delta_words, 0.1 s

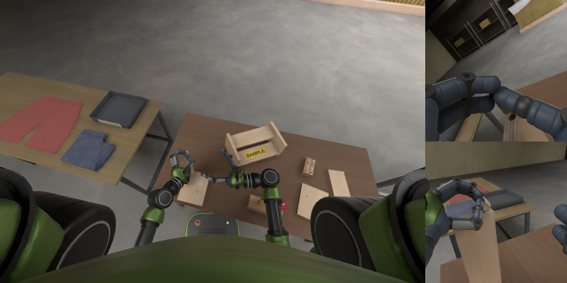R 6 637 255, -80 8 60, 60 -1 80, 118, tips 0 -68 146, 12 67 147, -12 67 147. L -136 657 324, 2 1 100, 78 62 -2, 0, tips 0 6 129, 12 -5 129, -12 -8 131. Base. Head 0 60. Camera 1013, 0 87 50, 100 0 0

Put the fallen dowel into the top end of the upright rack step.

R right 0 tipaway 0 close 1t500500500i500500500m500500500 L down 3 tipaway 0t500498499i500501500m500505496 B500500500 E499500
